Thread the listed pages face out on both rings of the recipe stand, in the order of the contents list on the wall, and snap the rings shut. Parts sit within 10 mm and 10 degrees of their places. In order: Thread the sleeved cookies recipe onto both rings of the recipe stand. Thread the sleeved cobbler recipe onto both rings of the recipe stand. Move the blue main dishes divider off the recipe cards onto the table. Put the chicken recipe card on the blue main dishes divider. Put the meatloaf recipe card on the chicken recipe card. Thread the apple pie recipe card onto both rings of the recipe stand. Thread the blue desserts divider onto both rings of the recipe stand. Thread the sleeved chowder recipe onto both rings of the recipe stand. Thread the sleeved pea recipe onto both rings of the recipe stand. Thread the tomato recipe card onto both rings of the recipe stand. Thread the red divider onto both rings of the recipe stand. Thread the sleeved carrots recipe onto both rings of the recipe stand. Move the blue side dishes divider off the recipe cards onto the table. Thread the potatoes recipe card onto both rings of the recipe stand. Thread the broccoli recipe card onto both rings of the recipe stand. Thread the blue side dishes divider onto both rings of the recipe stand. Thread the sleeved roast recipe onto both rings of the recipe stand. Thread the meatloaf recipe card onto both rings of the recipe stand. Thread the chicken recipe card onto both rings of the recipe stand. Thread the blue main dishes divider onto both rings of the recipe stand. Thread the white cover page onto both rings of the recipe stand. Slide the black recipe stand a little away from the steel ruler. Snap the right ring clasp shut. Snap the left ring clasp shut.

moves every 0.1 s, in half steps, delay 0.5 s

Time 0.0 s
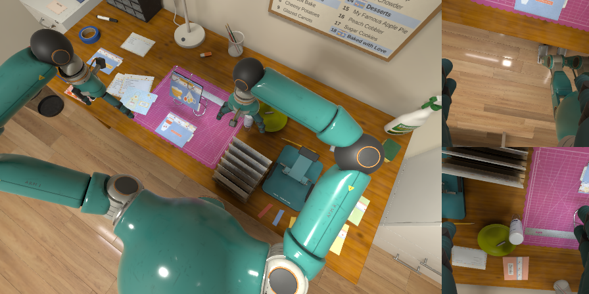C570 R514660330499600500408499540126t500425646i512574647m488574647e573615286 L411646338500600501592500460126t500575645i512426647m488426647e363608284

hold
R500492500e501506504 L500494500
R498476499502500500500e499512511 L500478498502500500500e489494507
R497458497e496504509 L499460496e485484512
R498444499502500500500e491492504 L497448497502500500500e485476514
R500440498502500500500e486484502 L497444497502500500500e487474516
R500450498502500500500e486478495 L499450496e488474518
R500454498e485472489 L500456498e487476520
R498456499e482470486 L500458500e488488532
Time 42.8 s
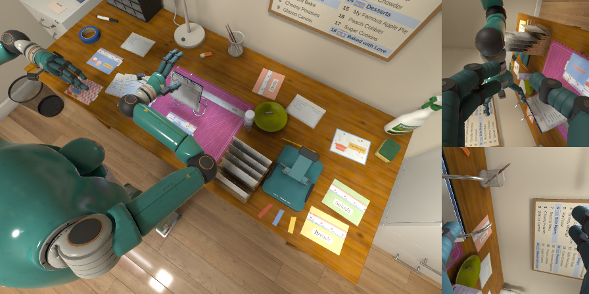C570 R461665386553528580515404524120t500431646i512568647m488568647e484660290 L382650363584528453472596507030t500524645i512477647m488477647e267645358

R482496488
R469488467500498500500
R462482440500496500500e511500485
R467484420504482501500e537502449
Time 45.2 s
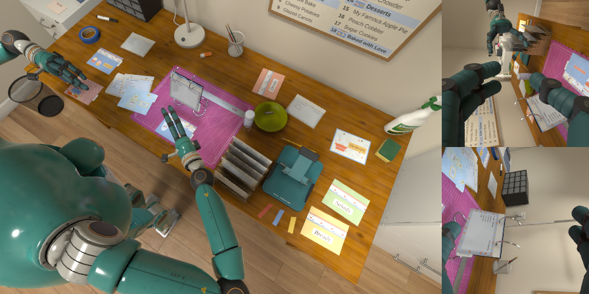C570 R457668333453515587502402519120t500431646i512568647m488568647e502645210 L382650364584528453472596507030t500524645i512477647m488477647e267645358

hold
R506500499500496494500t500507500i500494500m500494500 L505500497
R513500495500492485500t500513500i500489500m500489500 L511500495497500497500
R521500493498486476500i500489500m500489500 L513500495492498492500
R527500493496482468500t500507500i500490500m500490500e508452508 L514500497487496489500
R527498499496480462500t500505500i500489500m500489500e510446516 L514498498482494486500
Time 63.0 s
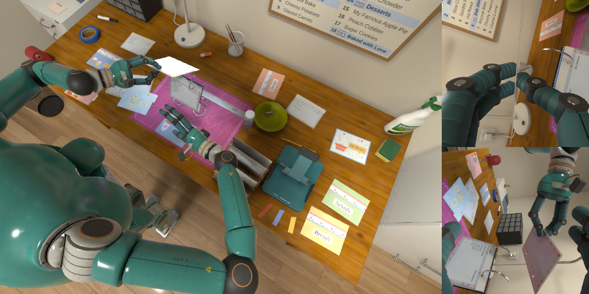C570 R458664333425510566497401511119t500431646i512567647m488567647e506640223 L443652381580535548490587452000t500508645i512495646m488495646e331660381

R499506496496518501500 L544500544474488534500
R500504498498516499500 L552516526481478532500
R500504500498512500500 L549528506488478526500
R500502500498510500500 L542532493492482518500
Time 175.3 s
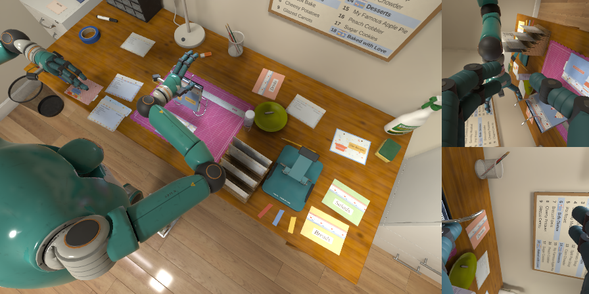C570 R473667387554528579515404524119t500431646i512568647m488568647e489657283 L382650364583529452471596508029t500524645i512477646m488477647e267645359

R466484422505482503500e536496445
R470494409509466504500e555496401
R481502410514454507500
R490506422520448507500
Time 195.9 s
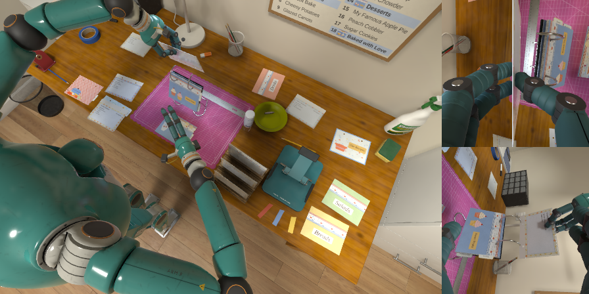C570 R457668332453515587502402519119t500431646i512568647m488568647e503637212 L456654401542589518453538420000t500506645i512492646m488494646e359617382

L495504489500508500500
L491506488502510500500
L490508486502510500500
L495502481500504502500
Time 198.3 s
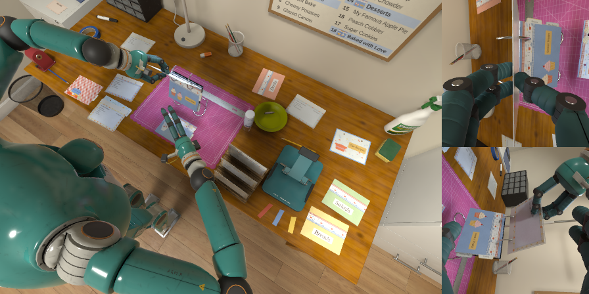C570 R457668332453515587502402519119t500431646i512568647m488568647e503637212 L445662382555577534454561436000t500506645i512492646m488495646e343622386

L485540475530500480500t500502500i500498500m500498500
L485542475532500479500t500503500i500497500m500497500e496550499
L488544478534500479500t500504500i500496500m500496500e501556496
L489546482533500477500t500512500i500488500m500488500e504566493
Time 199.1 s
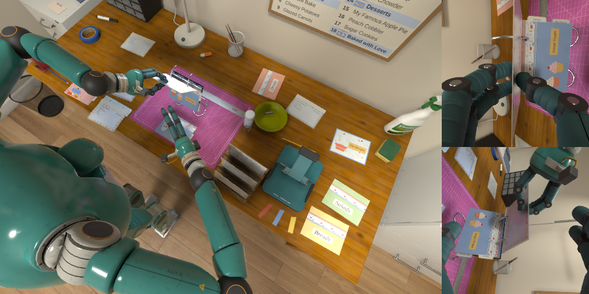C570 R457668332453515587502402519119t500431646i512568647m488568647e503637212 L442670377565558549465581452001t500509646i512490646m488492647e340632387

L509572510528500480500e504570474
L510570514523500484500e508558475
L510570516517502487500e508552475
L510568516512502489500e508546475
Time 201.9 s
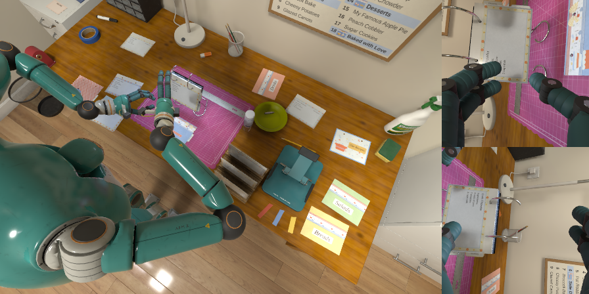C570 R450666367497536593510407536119t500431646i512568647m488568647e502656252 L422698376584541535477586455030t500524646i512477647m488477647e316642386

R490500540503522495500 L476472494499514482500
R490500540503522495500 L474472494499514482500
R495504547503518495500 L465466492508516483500
R510508555501512498500 L454452489521520486500
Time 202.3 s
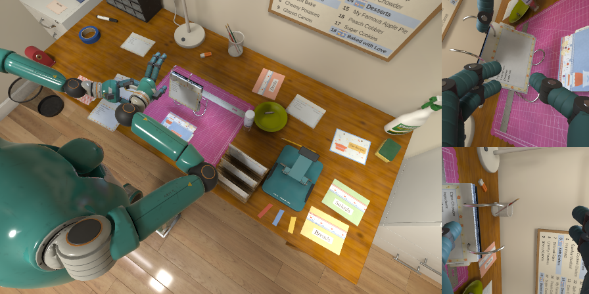C570 R445665384533531589513405529119t500431646i512568647m488568647e484665285 L416688378593535510479575437030t500524646i512477647m488477647e297635381

R521512557500508498500e475484525 L447446485532524488500e441530441
R525510541498506500500e489486515 L441442480537528492500
R524510523e502494501 L440438476543532497500
R518506508500500500500 L441436472544538503500
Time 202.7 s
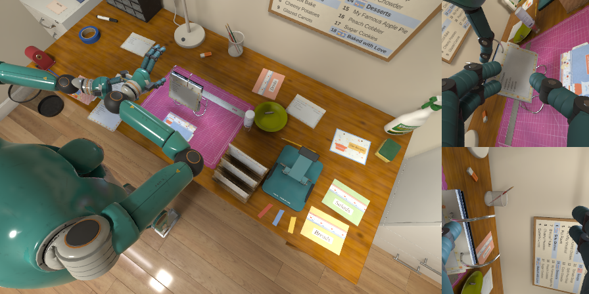C570 R444665393548529583514404525119t500431646i512568647m488568647e472665296 L411682377597524500481577439030t500524646i512477647m488477647e284645373

R506500499 L445434473540542504500
R490496486 L448434474534544504500
R477492475 L452434475525544502500
R487486456 L464442480514536498500
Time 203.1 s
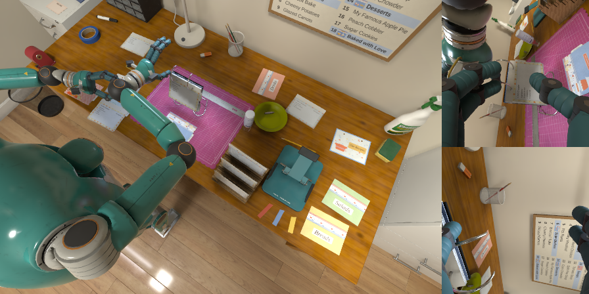C570 R448667403553529579515404524119t500431646i512568647m488568647e466662302 L398671373597520487477590464030t500524646i512477647m488477647e271651361

R509486438 L480460487505524495500
R549490432e560506452 L492478492500514494500
R580498442e573500438
R583508485
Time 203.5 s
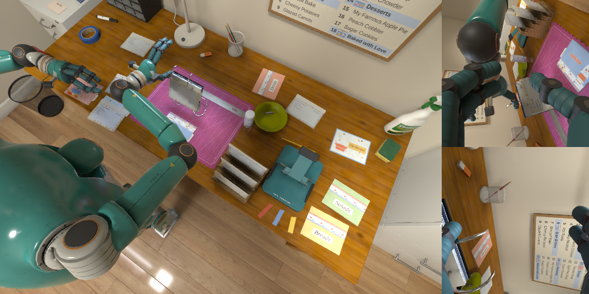C570 R448667401553528580515404524119t500431646i512568647m488568647e467663301 L386657366589529465468595499030t500524646i512477647m488477647e265641358

R565516527
R546514534
R533508514
R521502501
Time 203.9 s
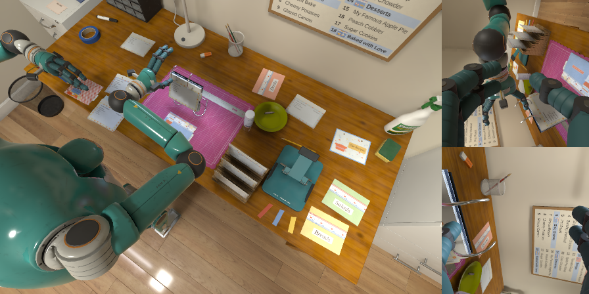C570 R453664389553528580515404524119t500431646i512568647m488568647e474664295 L382650363583528452472596507030t500524646i512477647m488477647e266640359

R509502496
R494498491
R479494483
R466486457500498500500e506500492
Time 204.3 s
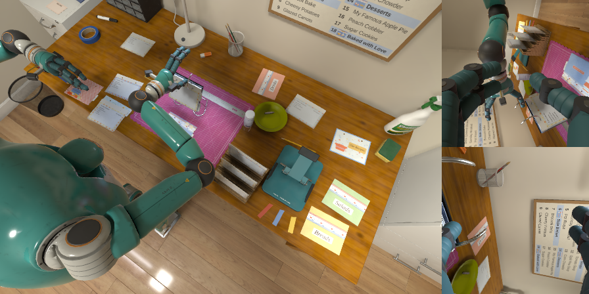C570 R466667392553528580515404524119t500431646i512568647m488568647e481664288 L382650364583528452472596507030t500524646i512477647m488477647e266640359

R459480430502492500500e518502475
R469486411509478502500e544510431
R484498405517462502500e565514382
R496506406527454499500e570512346
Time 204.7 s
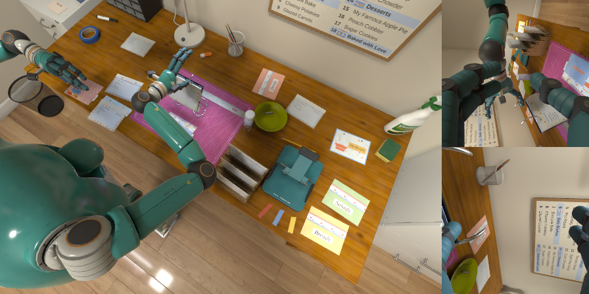C570 R467667390553528580515404524119t500431646i512568647m488568647e482664287 L382650363583528452472596507030t500524646i512477647m488477647e266640359

R502508413533452500500e558504330
R503510415527448501500e545482323
R502510413519446501500e534458326
R502508413504444501500e525428349
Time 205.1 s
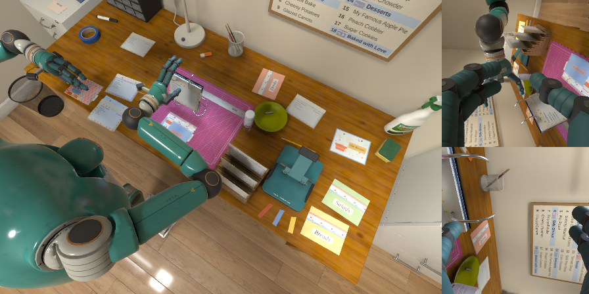C570 R459664375544525587512403521119t500431646i512568647m488568647e486665280 L382650364583528452472596507030t500524646i512477647m488477647e266640359

R500510419490442501500e518412378
R499508426484444500500e508414403
R501508432484448500500
R500506444488458501500
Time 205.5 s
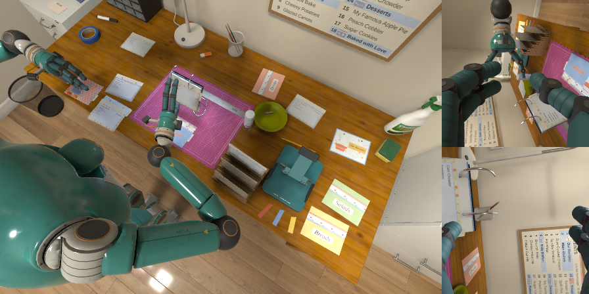C570 R459665357509506599507400505119t500431646i512568647m488568647e499666245 L382650363583528452472596507030t500524646i512477647m488477647e266640359

R501504463494470501500
R499502482500484500500
hold
R500500500
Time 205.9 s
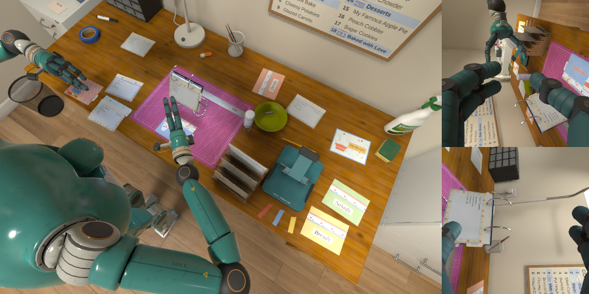C570 R458667340470512595504401514119t500431646i512568647m488568647e502649218 L382650363583528452472596507030t500524646i512477647m488477647e266640359

hold
Rt500503500i500497500m500497500
R503500497499496496500t500512500i500488500m500488500 L504500499
R510502491499492488500m500488500 L507500496500498498500
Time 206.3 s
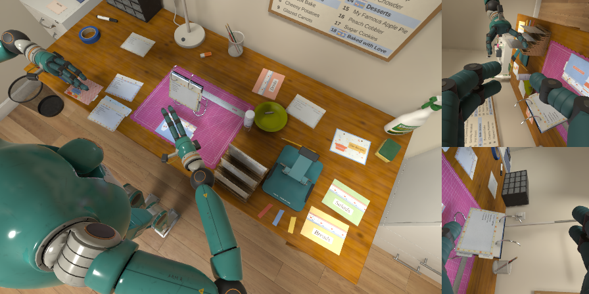C570 R457668332453515587502402518119t500431646i512568647m488568647e500646210 L382650363583528452472596507030t500524646i512477647m488477647e266640359

R519504485499486480500t500509500i500489500m500489500 L511498493497496497500
R524506479499482471500t500505500i500489500m500489500 L514498492494494493500
R527508477499478465500t500504500i500488500m500488500 L517500494491494490500
R528508474498476461500t500505500i500489500m500488500 L517500494491492488500
R528508474498476459500t500507500i500488500m500488500 L517500494490488486500
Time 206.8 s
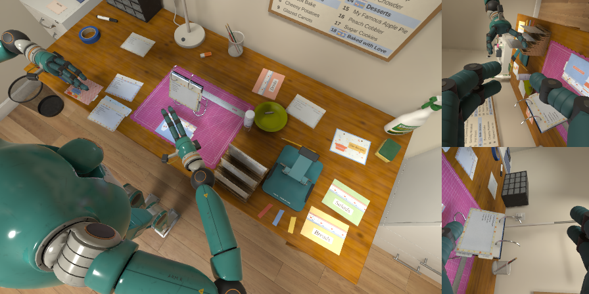C570 R457668332452516586500402518111t500436646i512563647m488563647e500646210 L382650363583528452472596507030t500524646i512477647m488477647e266640359

R528508474498476459500t500508500i500488500m500488500 L517498494488486485500
R526508473498476459500t500509500i500488500m500488500 L519498495487486483500
R528508474498476459500t500509500i500488500m500488500 L521500495487486483500
R528508472498476459500t500509500i500488500m500488500 L523500494487486483500
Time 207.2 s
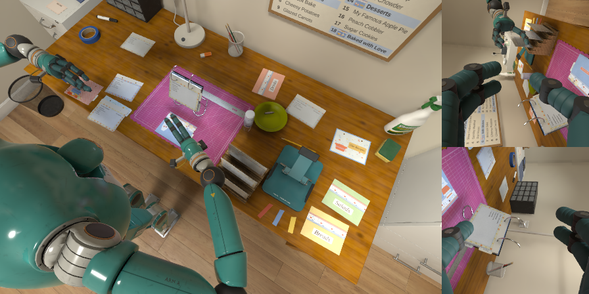C570 R462669328446527580478404518086t500445646i512549647m488549647e501638209 L385650362586522454476597502030t500524646i512477647m488477647e267643359

R528508472498478459500t500511500i500488500m500488500 L525500494488484485500
R528508472498476459500t500512500i500487500m500487500 L529500493488484486500
R528508472498474459500t500512500i500493500m500494500 L534500489488482486500
R529508470498476461500t500513500i500494500m500494500 L541500490491482488500
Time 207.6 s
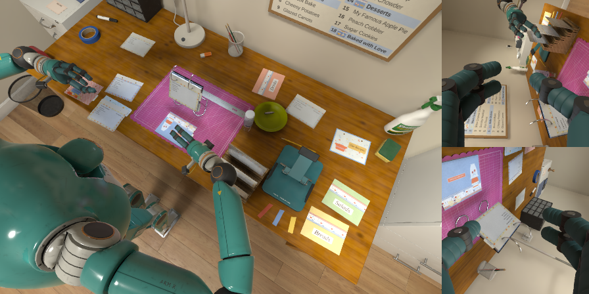C570 R468671322444546569448416513063t500454646i512535647m488535647e502629209 L389649361592509461487599492030t500524646i512477647m488477647e266652356

R529508470498476461500t500513500i500496500 L545502489492482492500
R529508470498474461500t500502499i500497499m500497499 L547502484496486499500
R531508469496472462500t500504498i500494498m500494498 L547502482501492506500
R531508467497472464500t500502500i500499500m500499500 L539502482507498511500
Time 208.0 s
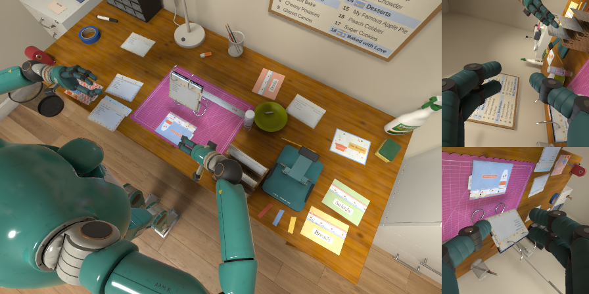C570 R474673315449564558423436503037t500467646i512521647m488520647e501622208 L395649360596494472500598482030t500524646i512477647m488477647e268661353

R531508467497472464500t500507499i500497499m500497499 L530502482510504516500
R531510467497472464500t500509497i500495498m500496498 L519502485511510520500
R533508469495470464500t500501500i500502500m500501500 L509502487511514520500
R533510467494470462500t500500501i500501501m500501501 L501502489511516518500
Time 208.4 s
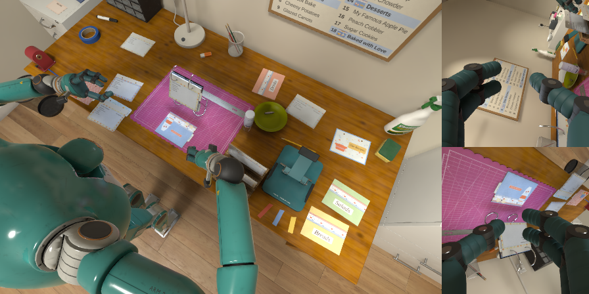C570 R480675309460578548409461488018t500480646i512515647m488515647e500617207 L404649357598487484509597477030t500524646i512477647m488477647e273665356

R533510467495470464500t500502500i500499500m500499500 L498500490510516516500
R531510467495470464500t500500501i500502501m500502501 L493498489510518514500
R531512469497472464500t500499501 L491500490510518514500e504468507
R532516471497472464500 L490500492510520514500
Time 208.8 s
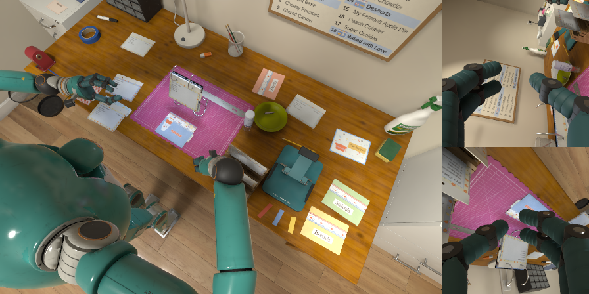C570 R487677301474588539406486469008t500486644i512511645m488511645e498612205 L411649353598498482499599484030t500524646i512477647m488477647e279650368

R532522471497472464500 L490500492510520514500
R531532476499472463500 L491498490507518511500
R532542479499476465500 L493498489506516509500
R526550489499482473500 L496498491506514507500
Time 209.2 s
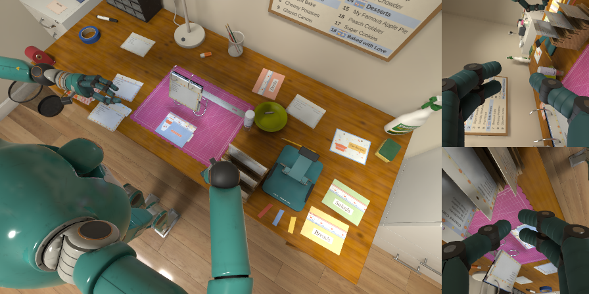C570 R495679294491595531415509449007t500487644i512511646m488511646e496607203 L411650350595512470485599492030t500524646i512477647m488477647e281637372

R520554499500488484500 L500500492504510507500
R512544505500494492500 L504500491501506504500
R507530504501498496500 L506500492500504502500
R502516501
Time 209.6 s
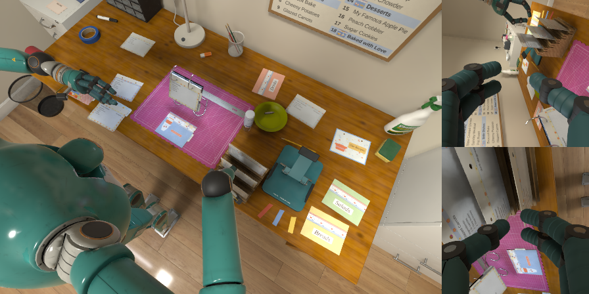C570 R502684288512595529432529432011t500485645i512513646m488513646e493602201 L409650348588523459476597502030t500524646i512477647m488477647e282633374

hold
hold
R500510502
R501522504
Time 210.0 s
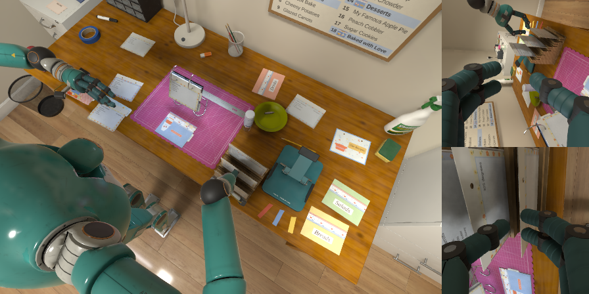C570 R507695287522593530444537426011t500485645i512514647m488513646e495608202 L408650346584528453472596506030t500524646i512477647m488477647e285631375

R501528504
R502528501
R500528500 L500498500
R498524500
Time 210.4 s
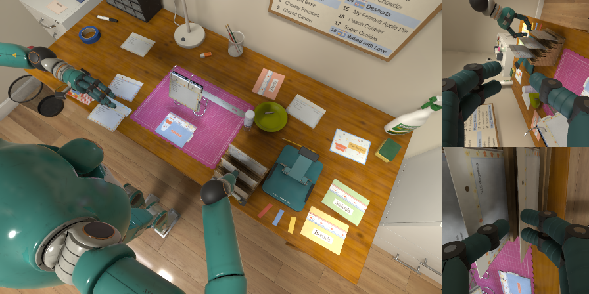C570 R507697287523593530444538426011t500485645i512514647m488513646e496610202 L409650346583528452471596507030t500524646i512477647m488477647e285631376

R500514500
hold
hold
hold
